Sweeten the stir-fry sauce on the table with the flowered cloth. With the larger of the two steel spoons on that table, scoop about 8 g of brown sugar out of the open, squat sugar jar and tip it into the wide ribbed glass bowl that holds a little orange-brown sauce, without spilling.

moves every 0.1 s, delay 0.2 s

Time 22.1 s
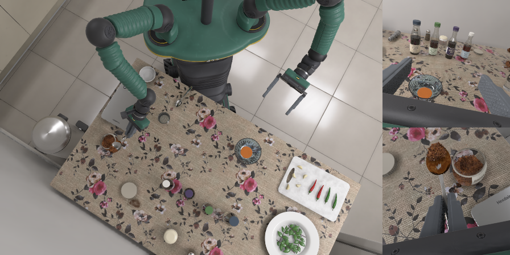C577 R426838315458581459431500572008e425719378 L587802340437526426424501565110e611711410

R492499514500508500500
R490500518500510500500
R489500519502511499500
R492499514505508494500
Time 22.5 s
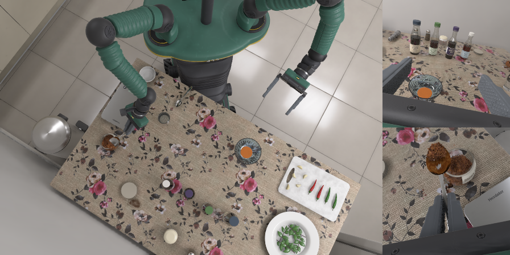C577 R423838320454581463437500578008e425719378 L587802340437526426424501565110e611711410

R496496507509504488500
R498493502510502484500
R497490499510501483500
R496489497510500483500e481505517
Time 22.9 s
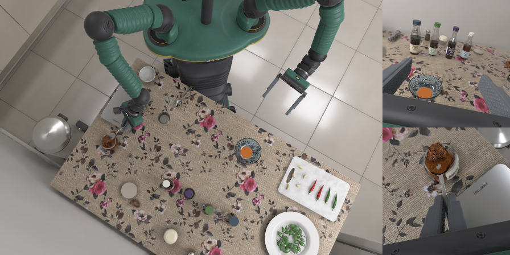C577 R421838325460588476446499584008e425716382 L587802340437526426424501565110e611711410

R495489497510500483500e474515514
R494490497511500483500
R493490496511499483500
R492491496510499484500
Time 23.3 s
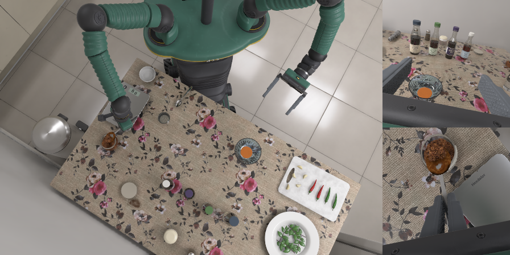C577 R419834323483598490446499584008e418717389 L587802340437525426424501565110e611711410

R492492495510500484500
R491494495511500484500
R490495494511500483500
R488497493510500484500
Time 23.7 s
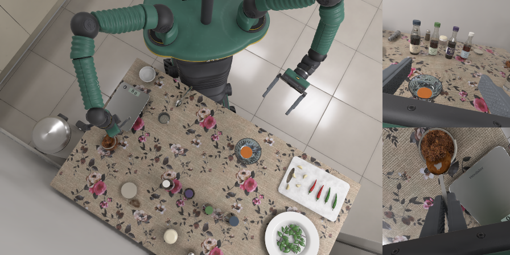C577 R415831321508600506446500584008e408728389 L587802340437526426424501565110e611711410

R488499493510500485500
R489505494509500487500
R492511495507500489500
R495515498505500493500
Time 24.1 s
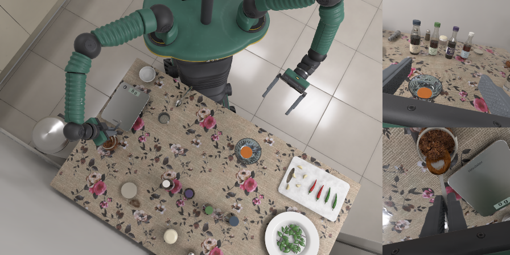C577 R410831317533592522445500584008e407750376 L587802340438526426424501565110e611711410

R498516500
R500515501498500504500
R501512502495500508500
R502509503492500511500
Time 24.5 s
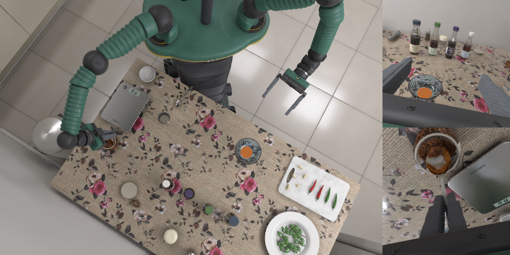C577 R409838316539588526445499584008e409759370 L587802340438526426424501565110e611711410

R503508503490500514500
R502506502491501514500
R500505500492501512500
R499502500492500511500
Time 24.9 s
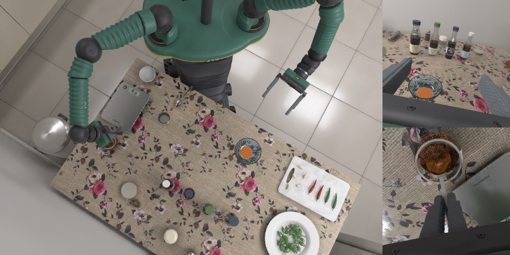C577 R410843317523596516445499584008e405750378 L587802340437526426424501565110e611711410

R501499501492500511500
R504497503492500511500
R506496505493500511500
R508497506492500512500
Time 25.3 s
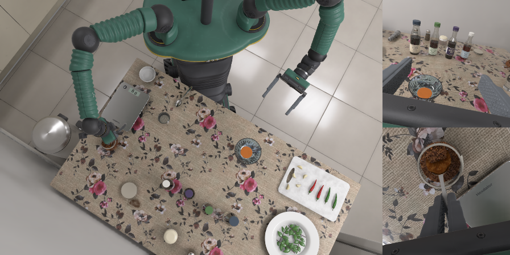C577 R410844317507600505446500584008e405740383 L587802340438526426424501565110e611711410

R509498506492500513500
R509496506493500512500
R508494506494500510500
R507493505494500509500
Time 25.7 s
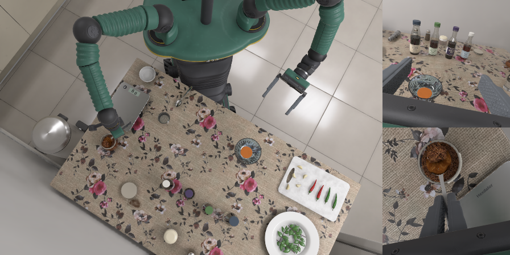C577 R413844319487599492446499584008e413726384 L587802340438526426424501565110e611711410

R506494505493500510500e519483496
R505496505492500513500e522485491
R504499505491500516500e523490486
R504499503490500517500e518498484
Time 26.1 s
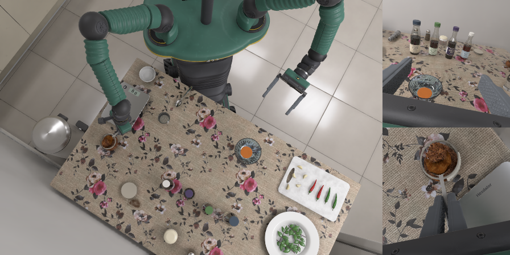C577 R415842321474595484446500584008e419720384 L587802340438526426424501565110e611711410

R504497502489500516500e512504484
R506490501491499512500
R509484499493497508500
R514485496497494504500
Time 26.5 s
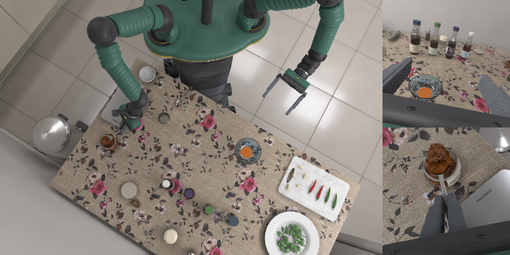C577 R418841322453583469445499583008e427718377 L587802340438526426424501565110e611711410

R518490492499491502500
R516496488500490500500
R510500487500490499500
R506501490500493499500
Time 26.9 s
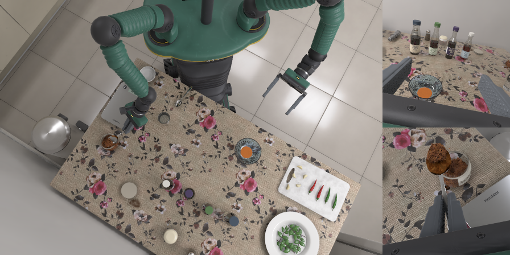C577 R424837320453580463437499578008e430716377 L587802341438526426424501565110e611711410

R503501494500496499500
hold
R500499500500499500500
R500499501
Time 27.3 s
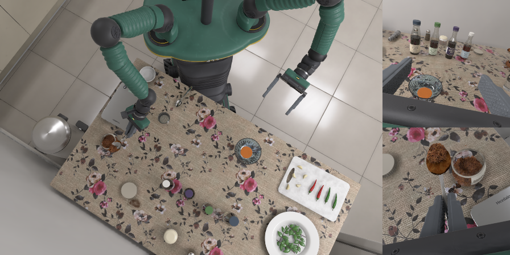C577 R426838315457581459430500572008e430716376 L587802340437526426424501565110e611711410

hold
hold
hold
B500503503
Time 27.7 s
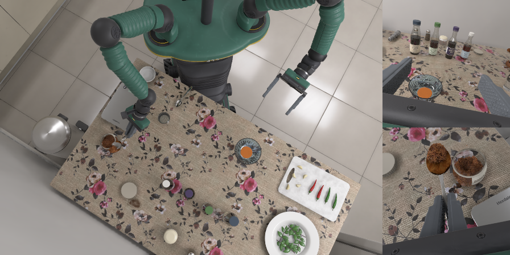C577 R426838315457580459430500571008e430716376 L587802340437526426424501565110e611711410

B499512511
B498523522
B498535533
B497545543
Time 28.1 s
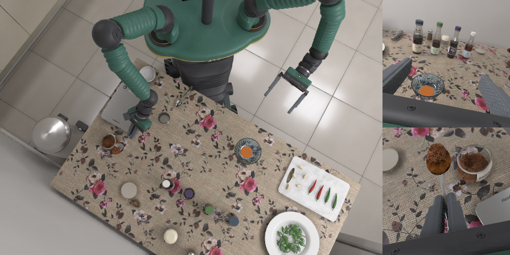C577 R431839314459581458428500570008e433716375 L591801343439526425422502563110e614711412

B495552550
B494558556
B494562560
B493563562
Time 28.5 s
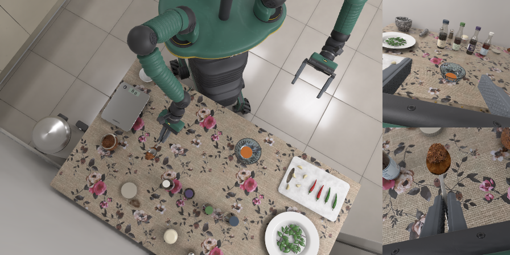C577 R471838310465581453419499559008e461716371 L626802360450526417414501552110e636711430

B493562562
B494560560
B494556556
B495550549
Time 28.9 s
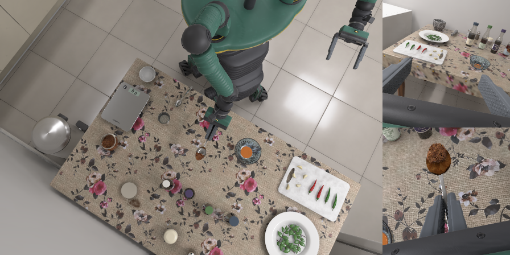C577 R525838313474580447410499543008e502716371 L667802392467525409406501534110e662711462

B496542540
B498532531
B499520521
B499509510
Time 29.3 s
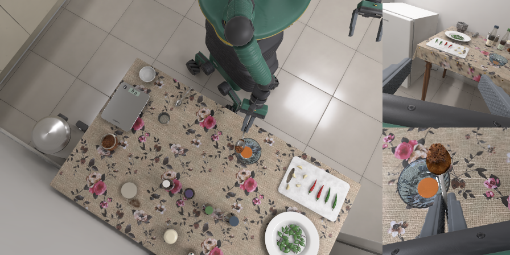C577 R564837322482580443405499530008e535716376 L694802421480525405402501521110e679711491

hold
hold
hold
hold
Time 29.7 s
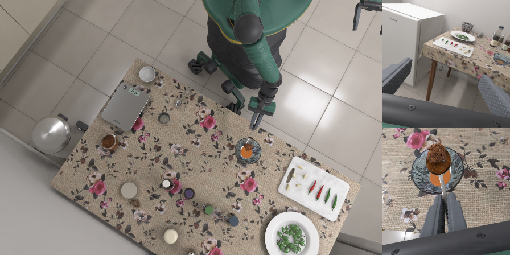C577 R569838323484581443404500527008e542717378 L696802425483526405402501518110e682710498

hold
hold
hold
hold
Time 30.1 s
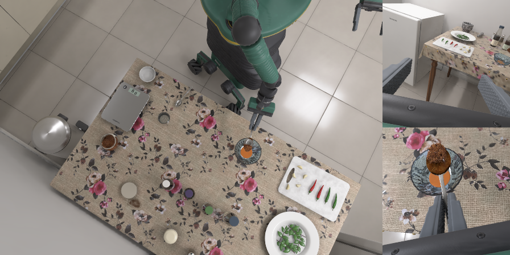C577 R570838323484581443404500527008e543716378 L697802425483526405402501518110e683711498

hold
R499499500501500501500
R500500501503500502500
R500501501505500505500
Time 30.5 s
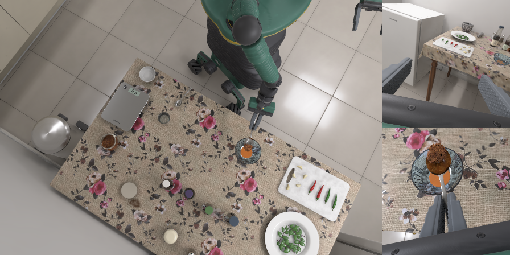C577 R570838324484581443404499527008e543716378 L697802426483526405402501518110e683711498

R499503500507500507500
R499504499510500509500
R499504499513499511500
R500503499514498512500
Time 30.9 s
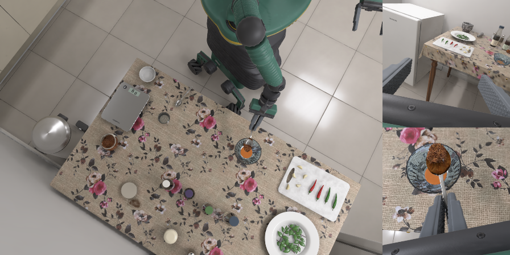C577 R570840323477584450404489527008e546717377 L697802426483526405402501518110e683711498

R500502500513497513500
R499500500513496513500
R498498499513496513500
R498497498513495512500
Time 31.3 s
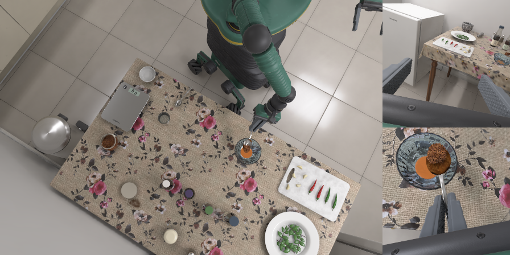C577 R570841323463587466407468519008e552721373 L697802425483526405402501518110e683711498

R499497497512494513500
R499496497512493513500
R499495497512493513500
R499495497511493513500
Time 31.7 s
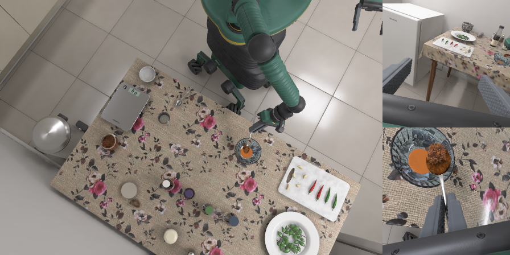C577 R569841322449584480414449504008e557728369 L697802425483526405402501518110e683711498

R499495497511493513500
R499495496511492513500
R499494496510491512500
R499494496510491512500
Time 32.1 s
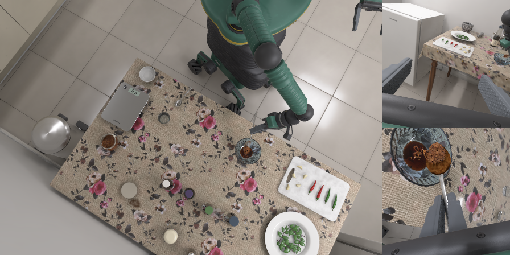C577 R569839320436576488426435486008e564736366 L697802425483526405402501518110e683711498

R499494496510490513500
R500495496509490513500
R500495496509490512500
R500494496509489512500
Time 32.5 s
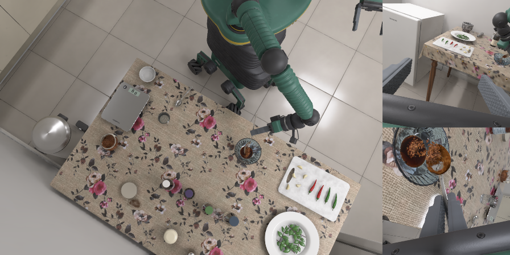C577 R569838318424565489442426465008e572744364 L697802425483526405402501518110e683711498

R500494497508489512500
R500495497507491510500
R500496498506493508500
R499497498504495506500
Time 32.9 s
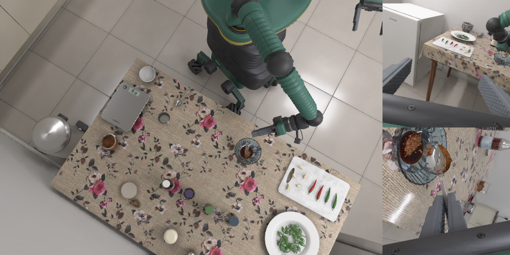C577 R570836316416552484462423448008e578750365 L697802425483526405402501518110e683711498

R499498499502496504500
hold
hold
hold
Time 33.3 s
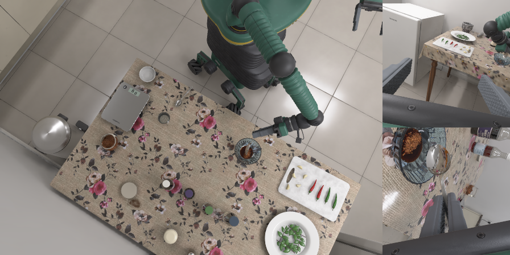C577 R570835315414547481471424442008e581752365 L697802425483526405402501518110e683711498

R499498501
R499497501499501499500
R499495501498503498500
R497492502496505496500
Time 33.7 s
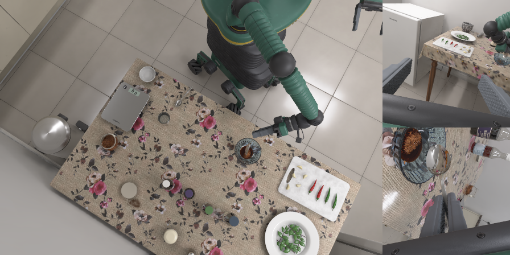C577 R570835315414547481471424442008e581752365 L697802425483526405402501518110e683711498

R496488503494507494500
R494485504492510493500
R491483504490512492500
R489484504489512491500
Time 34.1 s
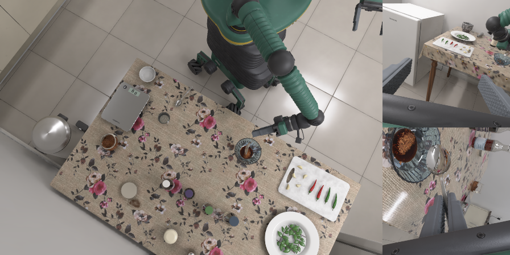C577 R569832316416551485462422450008e579749365 L697802425483526405402501518110e683711498

R488486504489512490500
R487490504488512490500
R485494504488511490500
R483499503488511490500
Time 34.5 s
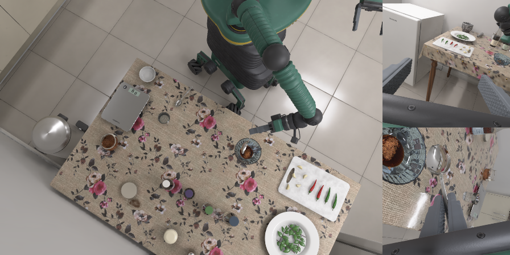C577 R564826318421560490444422471008e572739366 L697802426483525405402501518110e683711498

R481503503488511490500e475486503
R478506502488510490500
R474506502488509489500
R470506502487509489500
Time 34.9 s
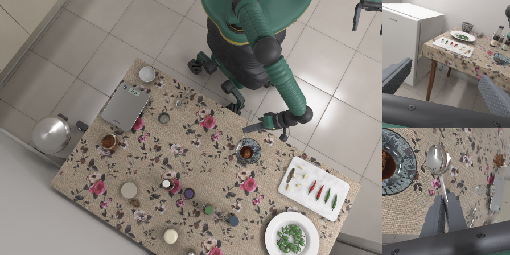C577 R557827319429570490431428495008e562731368 L697802426483525405402501518110e683711498

R469506502486509490500
R467506502486509490500
R465506501486508490500
R463506501486508489500
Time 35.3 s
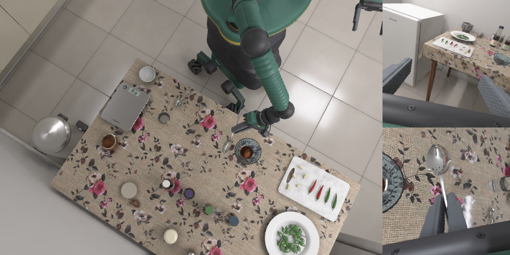C577 R545830319438577484421441518008e551724372 L697802426483525405402501518110e683711498

R462506501486508489500
R461506501486507490500
R459507501485506490500
R458506500485506490500
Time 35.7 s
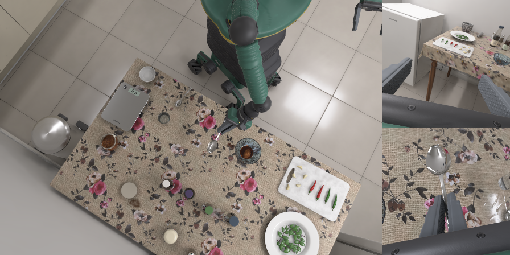C577 R529833319448582475417459538008e541717378 L697802425483526405402501518110e683711498

R458506500485505490500e471498513
R456507499484505491500e464503513
R456509500484505491500e458509514
R461514498486504492500
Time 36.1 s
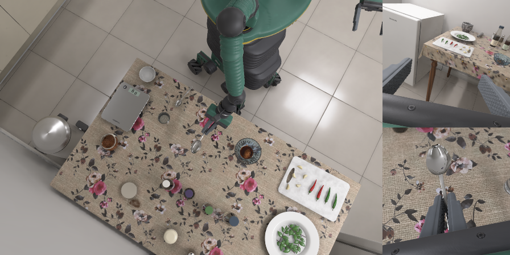C577 R512837319458582461416481551008e530714384 L697802425483526405402501518110e683711498

R468521496489502494500
R481529496494501497500
R493533497
R500532498499500500500
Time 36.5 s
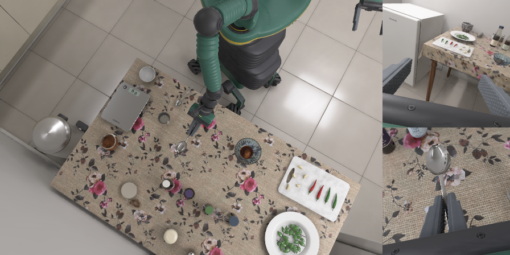C577 R497845318464578449418499557008e513721388 L697802426483526405402501518110e683711498

R501528500
R500521501
R499515501
R500510501
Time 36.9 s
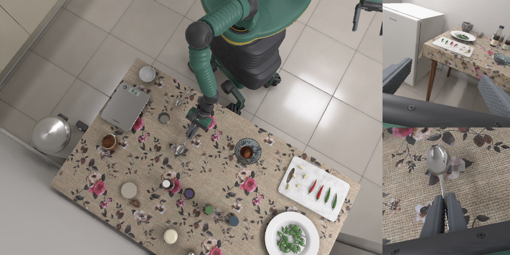C577 R496859317464578449418500557008e505734384 L697802425483526405402501518110e683711498

R500507501
R500503501
R500500501500500500528
hold
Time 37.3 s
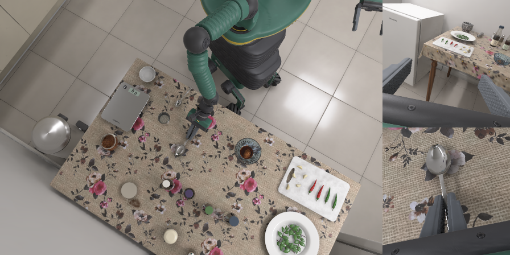C577 R496863317464578448418500557008e503740383 L697802425483526405402501518110e683711498

hold
hold
R500499501
hold
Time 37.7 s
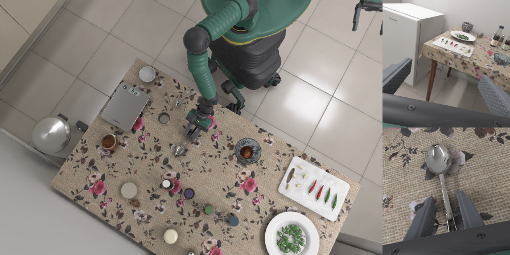C577 R496864317464578449418500557036e503740382 L697802425483526405402501518110e683711498

hold
hold
hold
hold
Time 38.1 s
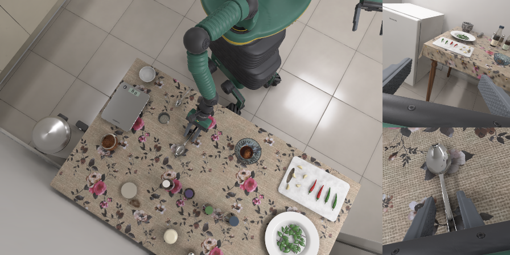C577 R496864317464578449418500557036e503740382 L697802425483526405402501518110e683711498

R501498502
hold
hold
hold
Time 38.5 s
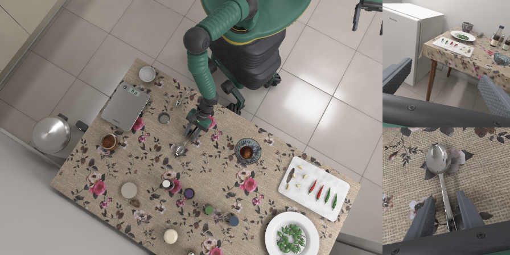C577 R496864317464578449418500557036e503740382 L697802425483526405402501518110e683711498

R500495501
R500492502
R501486503
R501478502
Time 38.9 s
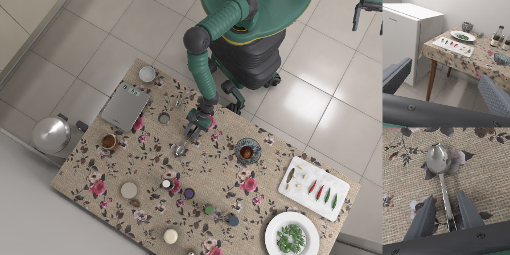C577 R496863318464578449418500557036e504739383 L697802425483526405402501518110e683711498

R500469501
R499462500500500500519
R498459498
R496459495500500500528
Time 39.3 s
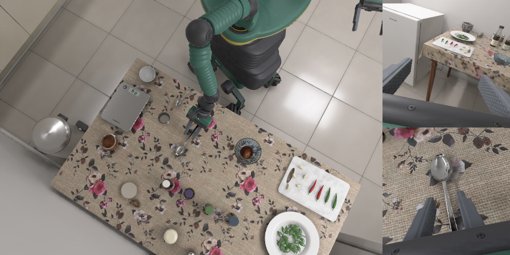C577 R496853318464578448418500557036e506732385 L697802425483526405402501518110e683711498

R495464494
R496471494500500500511
R497481495
R498488498
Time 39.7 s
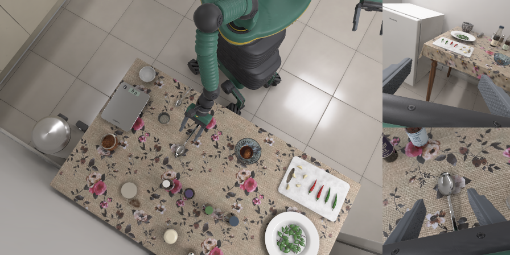C577 R495838316464578448418500557076e512719391 L697802425483526405402501518110e683711498

R498494500
hold
hold
hold
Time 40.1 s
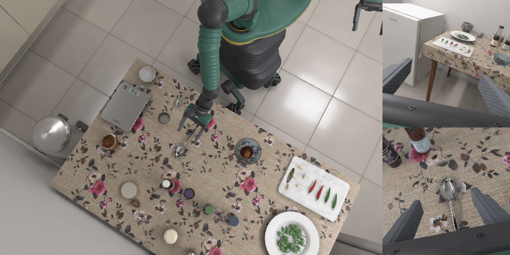C577 R494834314464578449418500557080e516715392 L697802425483526405402501518110e683711498

R500498501
hold
hold
hold
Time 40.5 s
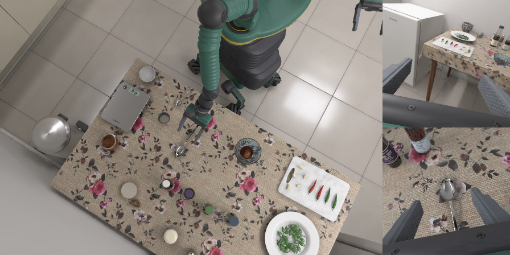C577 R494834314464578449418500557080e516715392 L697802425483526405402501518110e683711498

hold
hold
hold
hold
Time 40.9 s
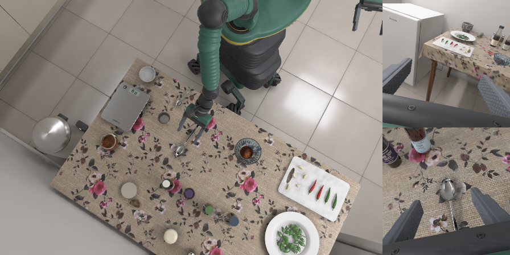C577 R494834314464578449418500557080e516715392 L697802425483526405402501518110e683711498

hold
hold
hold
hold
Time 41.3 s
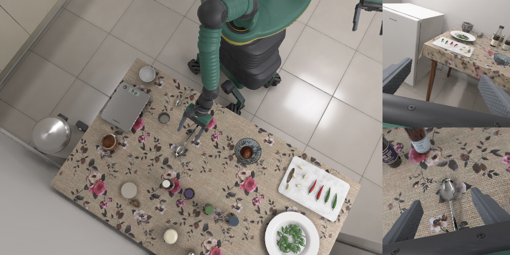C577 R494834314464578449418500557080e516715392 L697802425483526405402501518110e683711498

hold
hold
hold
hold
